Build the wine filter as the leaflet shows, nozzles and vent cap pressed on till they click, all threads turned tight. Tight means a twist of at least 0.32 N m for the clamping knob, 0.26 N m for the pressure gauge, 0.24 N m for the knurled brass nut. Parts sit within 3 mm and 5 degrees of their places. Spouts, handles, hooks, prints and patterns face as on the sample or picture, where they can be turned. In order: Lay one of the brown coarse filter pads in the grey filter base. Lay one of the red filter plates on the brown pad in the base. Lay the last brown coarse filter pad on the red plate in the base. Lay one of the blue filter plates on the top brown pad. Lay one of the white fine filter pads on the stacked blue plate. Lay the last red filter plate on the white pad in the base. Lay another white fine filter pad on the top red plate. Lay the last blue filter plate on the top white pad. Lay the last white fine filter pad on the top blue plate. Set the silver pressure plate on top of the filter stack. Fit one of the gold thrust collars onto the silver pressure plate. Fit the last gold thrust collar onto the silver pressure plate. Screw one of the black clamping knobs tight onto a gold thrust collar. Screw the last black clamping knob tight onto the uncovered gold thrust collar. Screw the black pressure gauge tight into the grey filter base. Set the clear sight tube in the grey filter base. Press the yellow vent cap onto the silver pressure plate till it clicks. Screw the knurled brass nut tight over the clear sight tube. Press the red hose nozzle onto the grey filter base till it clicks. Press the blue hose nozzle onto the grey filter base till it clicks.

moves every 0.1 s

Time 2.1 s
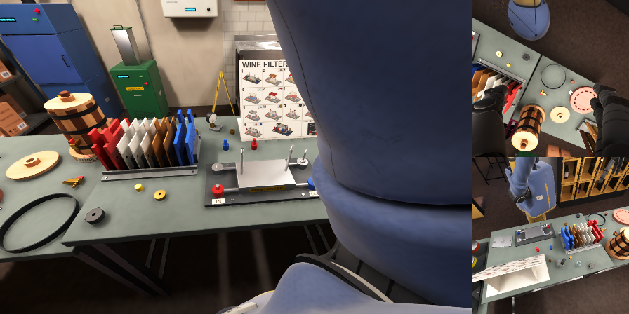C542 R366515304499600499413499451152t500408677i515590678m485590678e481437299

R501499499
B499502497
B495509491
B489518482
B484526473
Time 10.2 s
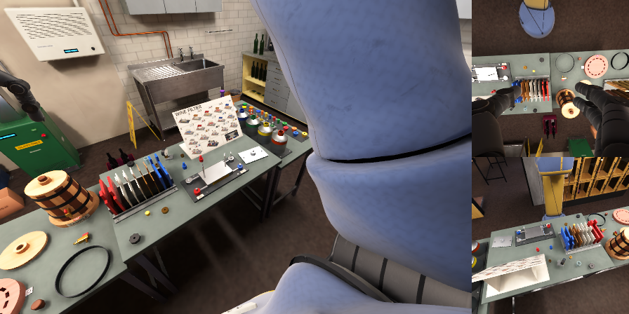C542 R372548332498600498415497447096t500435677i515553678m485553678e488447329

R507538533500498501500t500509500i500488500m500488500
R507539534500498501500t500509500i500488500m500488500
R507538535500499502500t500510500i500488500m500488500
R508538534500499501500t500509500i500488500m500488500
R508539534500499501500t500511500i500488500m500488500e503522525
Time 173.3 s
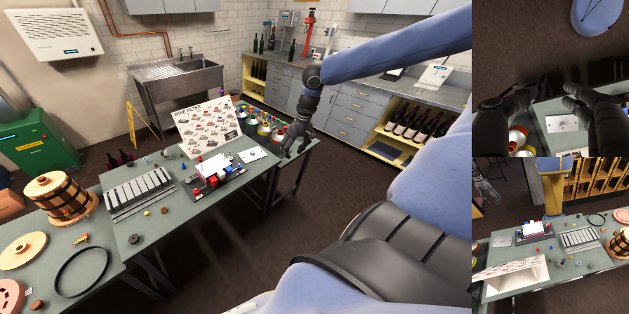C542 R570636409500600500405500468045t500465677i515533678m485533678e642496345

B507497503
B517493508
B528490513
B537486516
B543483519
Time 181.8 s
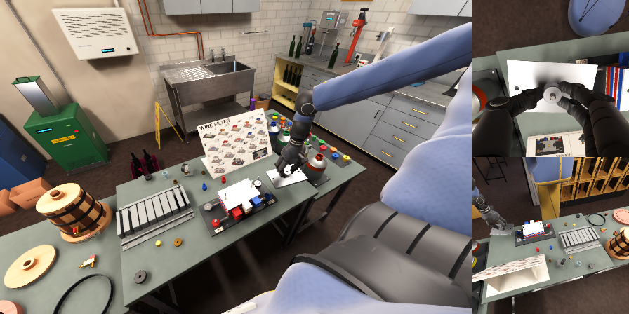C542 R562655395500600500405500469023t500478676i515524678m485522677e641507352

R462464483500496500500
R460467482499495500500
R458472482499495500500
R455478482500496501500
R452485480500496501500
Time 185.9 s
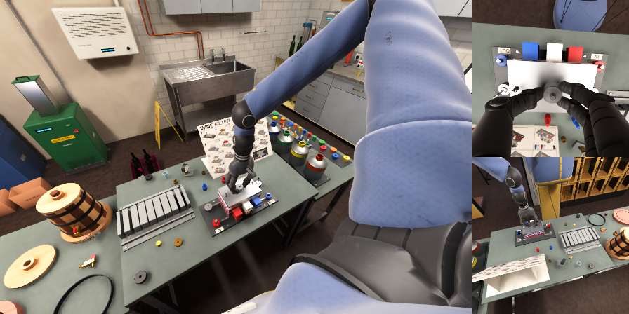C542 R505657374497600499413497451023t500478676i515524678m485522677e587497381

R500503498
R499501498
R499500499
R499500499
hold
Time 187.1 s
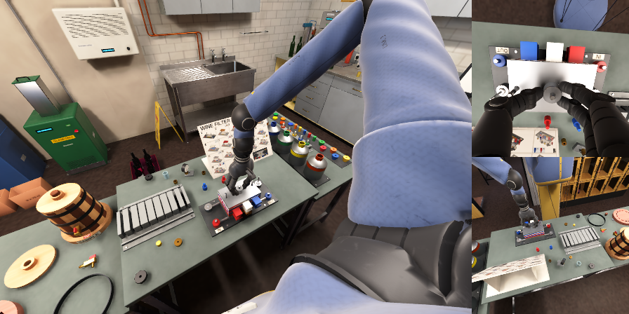C542 R504660374497600499413497451026t500476676i515525678m485523678e586499383

R500499498500499500500t500497500i500503500m500503500
Rt500497500i500504500m500504500
Rt500492500i500507500m500508500
R500498499500499500500i500504500
Rm500504500
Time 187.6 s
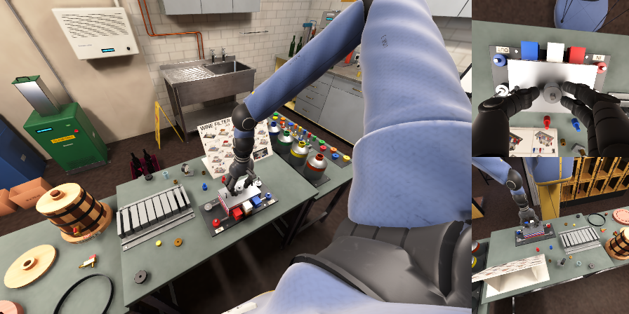C542 R505660374497600499414497449041t500468676i515532678m485531678e586499383

R499496499
R499487498
R500477498t500503500i500496500m500497500
R500472498t500504500m500496500
R500471498m500496500
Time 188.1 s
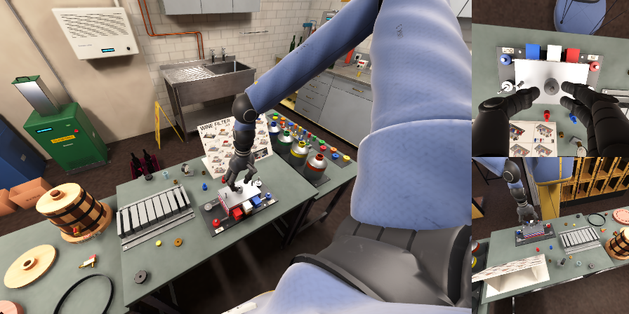C542 R505650374497600499414497449037t500470676i515529678m485529678e589493379

R499466499t500506499i500495499m500495499
R499461499t500501500i500499500m500499500e518484484
R500466499t500506498i500494498m500495499e517488486
R500476499t500498501i500501501m500501501e510491490
R499487499t500498501i500502501e505495495
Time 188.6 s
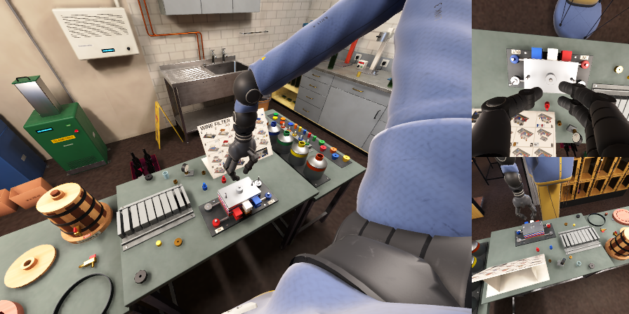C542 R504633374496600499414497449030t500473676i515525678m485526678e596484371

Ri500503501e502499499
R499498499
hold
hold
hold
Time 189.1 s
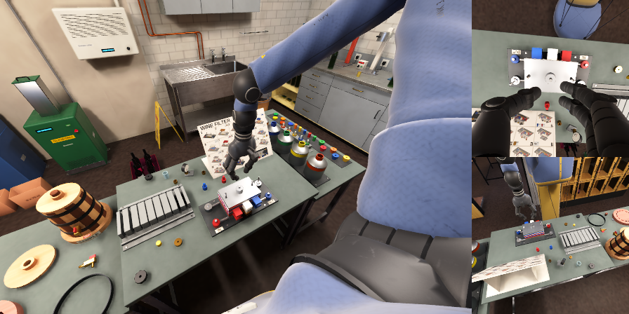C542 R504633374497600499414497449033t500471676i515527678m485527678e596483371

hold
R500498499
R501498500
R502498501501501500500
R502497501
R503496501501501501500
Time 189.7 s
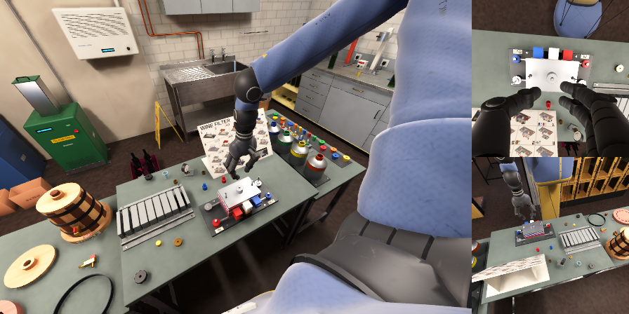C542 R505633375497600500413497450033t500471676i515527678m485527678e597483370

R503496502501502501500
R504496502e507500497
R504495502501502500500e507498496
R504494503501502500500e509500495
R505495503501502500500e511502496
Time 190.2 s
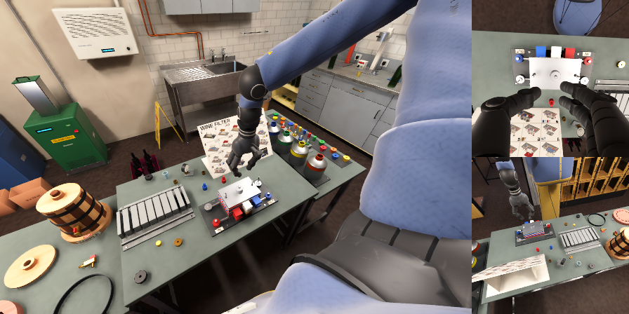C542 R508631377496600501412497453033t500471676i515527678m485527678e601482368

R506495504501503501500e512501495
R507494504501503501500
R507494504501503501500
R507494504501503500500
R507493505501503500500e511500493
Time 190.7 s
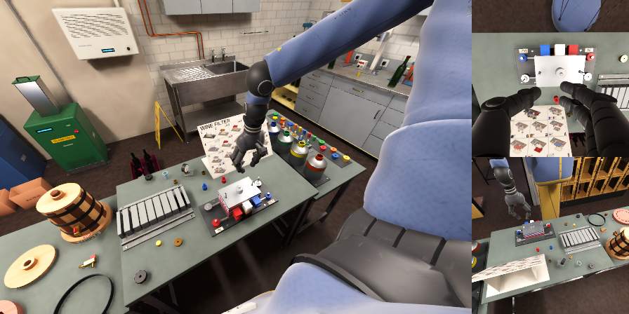C542 R512628380494600503409496458033t500471676i515527678m485527678e607482364

R507493505501504501500e513499492
R508493505502504501500e515501492
R509493505502504501500e515502492
R509493504501504501500e516503491
R509493505501504501500e515503492
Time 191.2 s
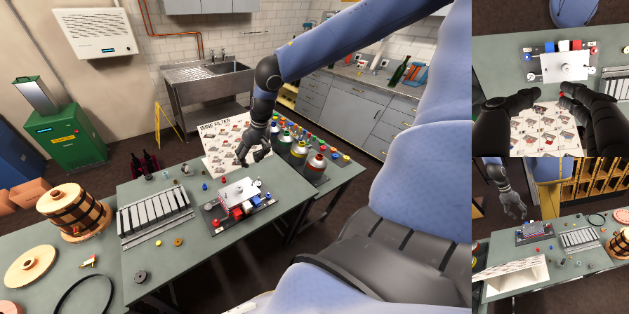C542 R517625384492600506407495465033t500471676i515527678m485527678e614481359

R510493505501504501500e517503491
R510492505501504501500e517504491
R510493505501505502500e518505490
R510493505502505502500e518505490
R510493504502505502500e519506489
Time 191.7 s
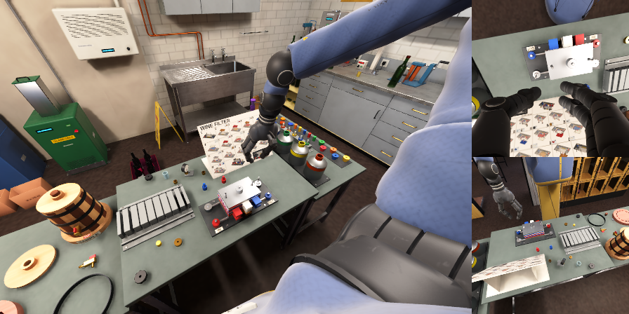C542 R523622388489599509404492473033t500471676i515527678m485527678e623482354

R510493504501505502500e518507489
R511493504501505502500e518507489
R510493504501505502500e519508489
R510494503501505502500e518510490
R510494503501505502500e519510489
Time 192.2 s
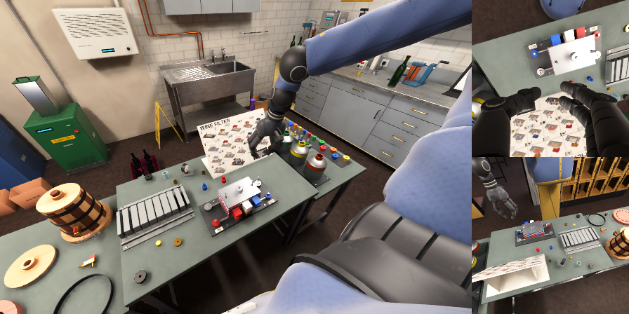C542 R529619391486598511402488482033t500471676i515527678m485527678e632485347

R510494503500505503500e519510488
R509495502500505503500e519511489
R509495502501505503500e519513489
R509496502501505503500e519514489
R508496502500505503500e519515489
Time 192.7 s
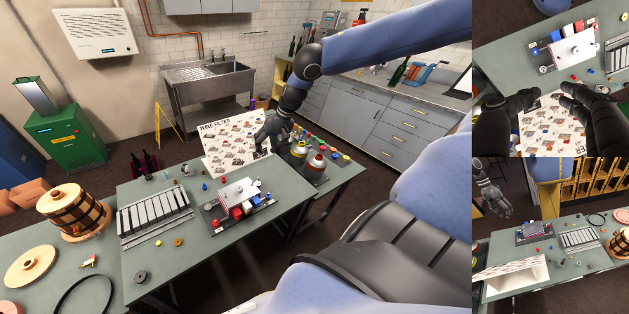C542 R534617393481597514402482492033t500471676i515527678m485527678e642490341

R507496501500505503500e518516490
R506497501500505503500e519517490
R505497501500505504500e518518490
R505498501500504504500e518519490
R505498500500504504500e518520490
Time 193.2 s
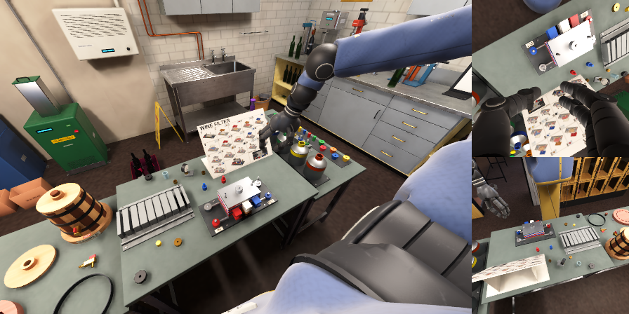C542 R538616395475596515403475501033t500471676i515527678m485527678e651498335

R504499500500505504500
R502499500500504504500
R501499500499504504500
R500500499499504505500
R498500499499504505500e515526493
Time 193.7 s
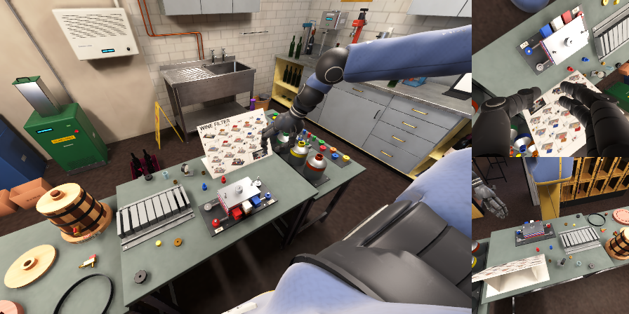C542 R540616396468593516406466509033t500471676i515527678m485527678e659508330

R497500499499504504500e514526495
R496500500499503504500e512525496
R495501499499503505500e510523495
R494501499499503505500e509524496
R493501499499502505500e508525497
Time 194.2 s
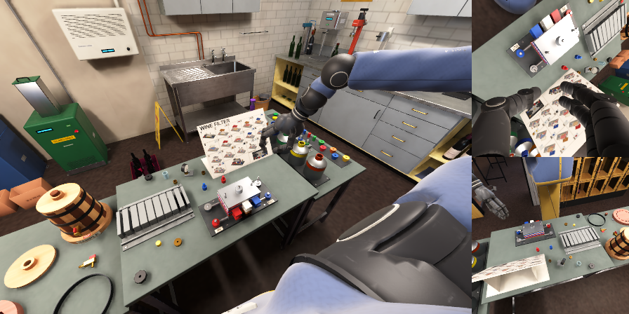C542 R537617396460590516411458516033t500471676i515527678m485527678e664522329

R491501499499502505500e507524498
R489500498499502505500e505521499
R488500498499502505500e503521500
R486500498498502505500e502521502
R485500498498501504500e500519505
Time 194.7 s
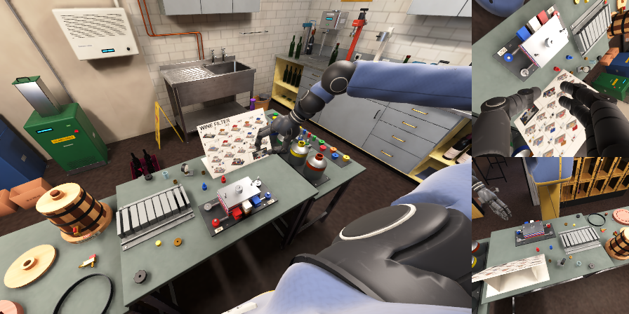C542 R531618396452586515416450521033t500471676i515527678m485527678e667536330

R485500498499501504500e500519504
R483500498499501505500e500518503
R482499497498500505500e500516504
R482499497498499504500e498514506
R480498497499499504500e496513507
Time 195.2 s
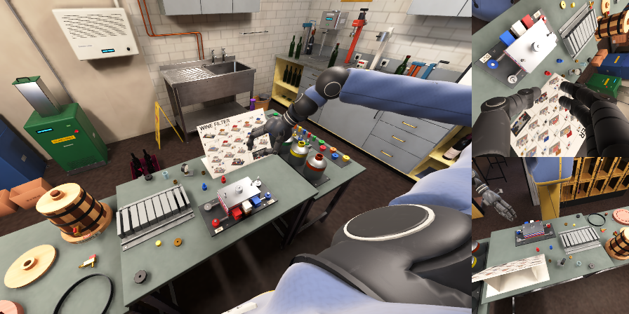C542 R522619395445582513421443523033t500471676i515527678m485527678e665549334

R479497497499500504500e496514507
R478497496498500505500e495514508
R477497495498499504500
R477495496499498504500
R476495496499498504500
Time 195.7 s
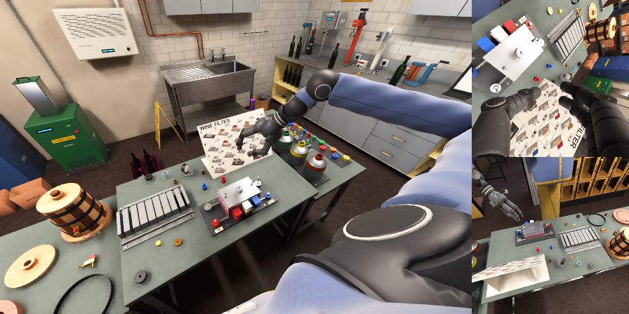C542 R510618394438578510425438523033t500471676i515527678m485527678e661562341

R476495495499498503500e492503511
R475494494499498503500e493490511
R472492493499497504500e490492514
R466491492499497504500e486500518
R463488492499496504500e482504521
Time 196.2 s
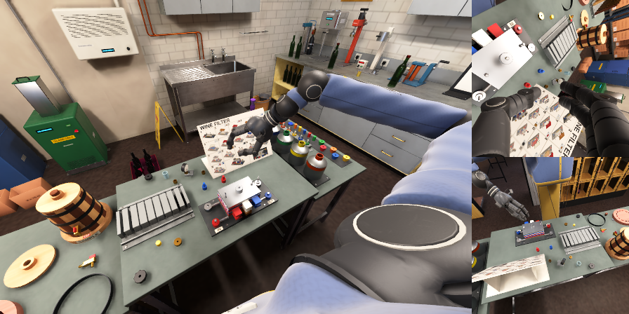C542 R500616392434575506428435522033t500471676i515527678m485527678e656565347

R462487491499496504500e479504523
R469490492499497502500e485502517
R476491492500497502500e486502514
R477490492500497502500e488502512
R476490492500496502500e487500513
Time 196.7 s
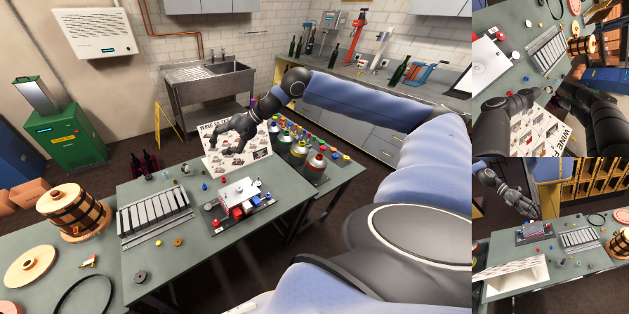C542 R483611388431572501429432518033t500471676i515527678m485527678e645568359

R476491492501496501500e484499515
R477491491501497500500e485498514
R479492490500497500500e487496512
R483497488499497498500e485495513
R487502487498497497500e487495511
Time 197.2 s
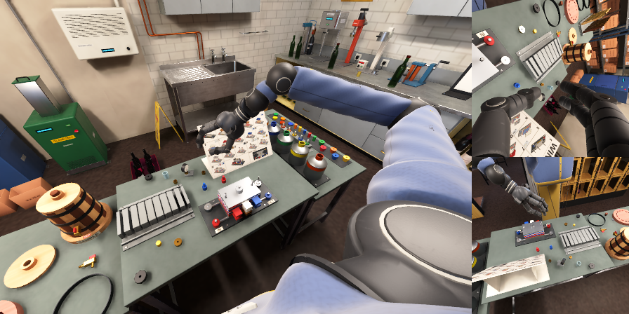C542 R471608383431572496428432514033t500471676i515527678m485527678e634566369

R490504487497497496500e488493510
R492505487497498495500e488490510
R493505488498498495500e489490509
R493505488499498495500e487490510
R494504489499498494500e486490510
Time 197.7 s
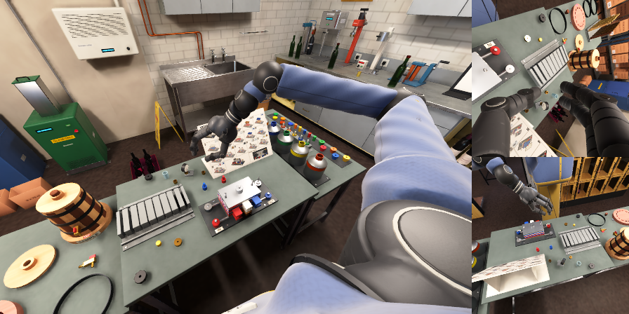C542 R467611377438578490422439513033t500471676i515527678m485527678e626561375

R495504490499498494500e487488509
R496504490499498494500e488486508
R497504490499498494500e488486508
R498503491499498494500
R499503493500499494500e490487507
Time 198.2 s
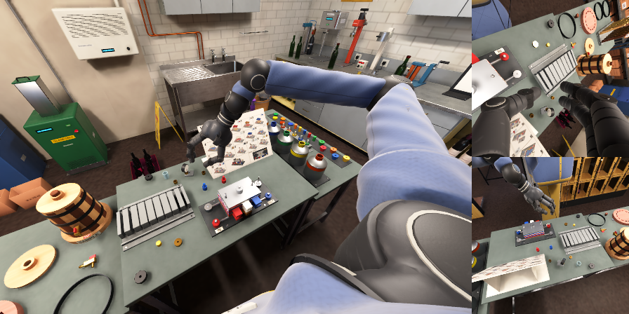C542 R466615373447584486415448512033t500471676i515527678m485527678e618554381

R500504493500499494500e490483505
R501502493500499494500e491484505
R502502494500499494500e491485504
R502502495500500494500e490482503
R502502496501500494500e491485504
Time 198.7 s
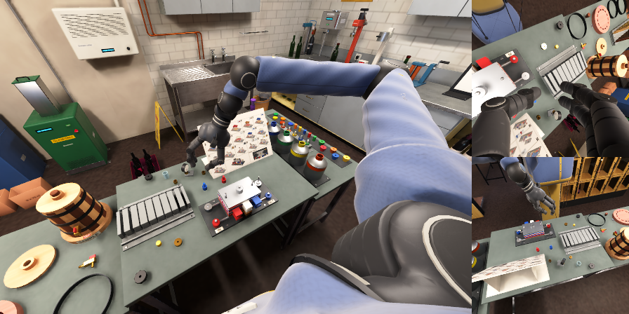C542 R467617370457589485410458511033t500471676i515527678m485527678e611544384

R503501497501500494500e490484503
R504501497501500494500
R505501498501500494500e491484501
R505500499501500494500e492481501
R505499499501500494500e492483501
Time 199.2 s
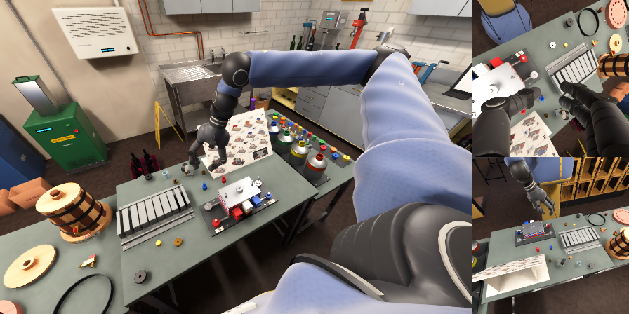C542 R470618370467593487406468510033t500471676i515527678m485527678e605534386

R506500499502501494500e492486501
R507500500502501494500e493485500
R506499500501501494500e494486501
R506498500501501495500e494488500
R507499501502501495500e495487499
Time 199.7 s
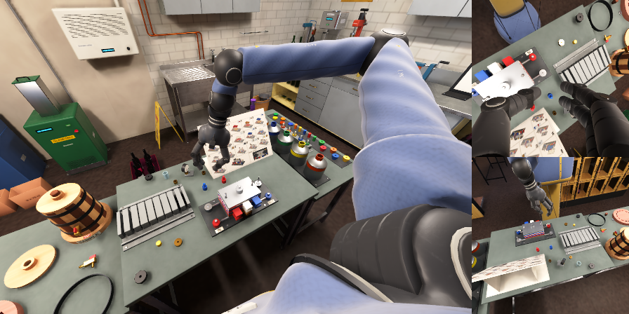C542 R474619370476597489403477511033t500471676i515527678m485527678e601526386

R507498502502501495500e495485498
R507498501502501495500e495485498
R507497501502501495500e495488499
R507497502502501495500e496489499
R506498502502501496500e497489498
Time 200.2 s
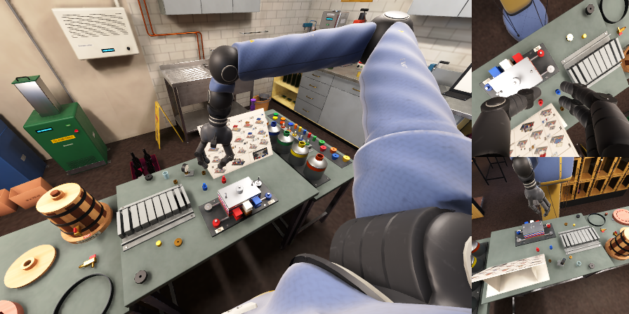C542 R478619372485599493402486513033t500471676i515527678m485527678e597518386

R506497502502501496500e497489498
R507497501501501496500e497490498
R506497501501502496500e498490498
R506497502502502496500e498491498
R506496502502501497500e499491497
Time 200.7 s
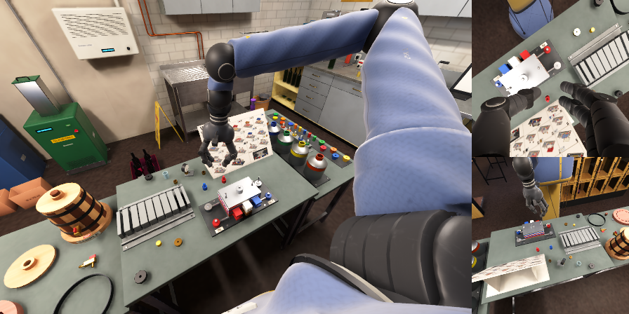C542 R482618374492600496401492515033t500471676i515527678m485527678e595511384

R505496501501501497500e499492498
R505497501501501497500e499495499
R505497501502501497500e499494498
R504497501e500494497
R504497501501501498500e500495498
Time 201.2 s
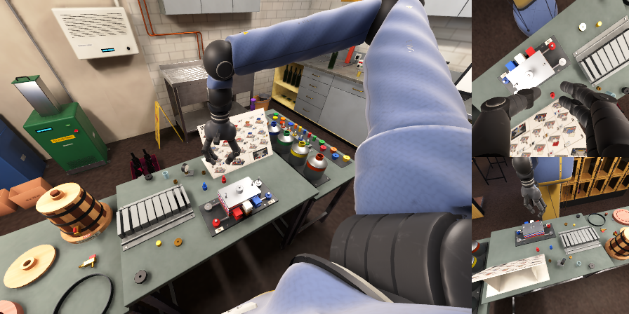C542 R485616376496600498401496516033t500471676i515527678m485527678e593506383

R504497501501501498500e500497499
R503497500501501498500e500497499
R502497500e500497498
R502498500501501499500
R502498499
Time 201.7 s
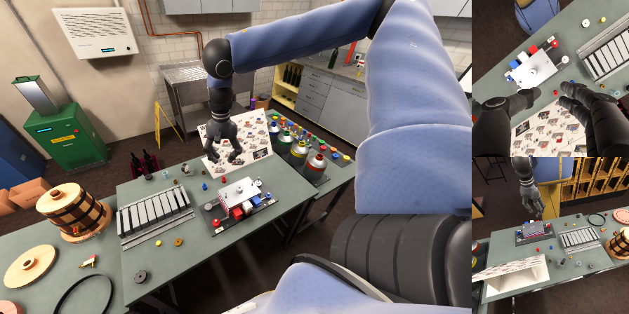C542 R487616377499600499402499518033t500471676i515527678m485527678e592503382

R501498499501500499500
R501498499
R500498499500500499500
hold
R499499498
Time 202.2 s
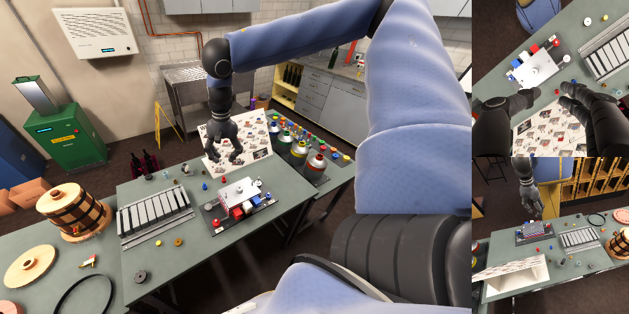C542 R488615377500600500402500518033t500471676i515527678m485527678e592502382

hold
hold
R494506504500502500500e496497501
R488514511500505500500e488499504
R483522519500507500500e483509509
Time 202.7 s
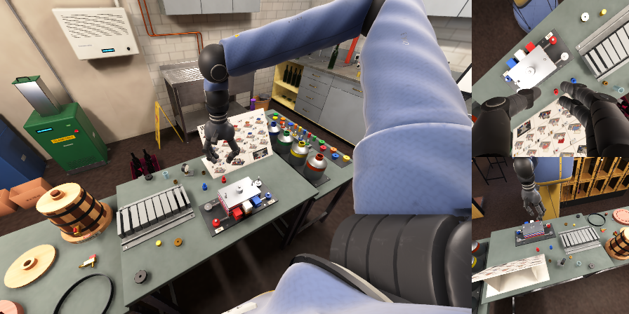C542 R484620381500600499403500523033t500471676i515527678m485527678e588501383

R479529524501508500500e479517513
R477533526501509501500e477520514
R476533526501510501500
R477533526501510501500
R477533526501509501500
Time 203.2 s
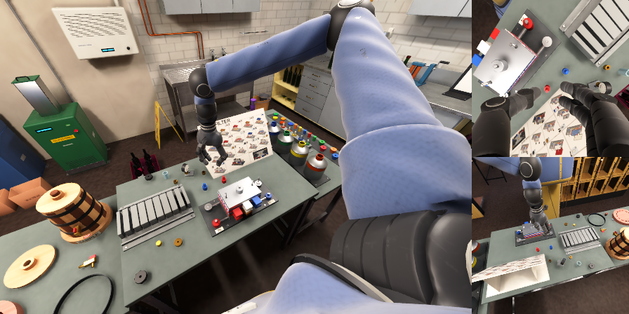C542 R472640396500600499408501540033t500471676i515527678m485527678e573511390

R477533527501509501500e474522511
R476533527501510501500
R477533527501510500500
R478534528501510500500
R478534529501511501500e474525507
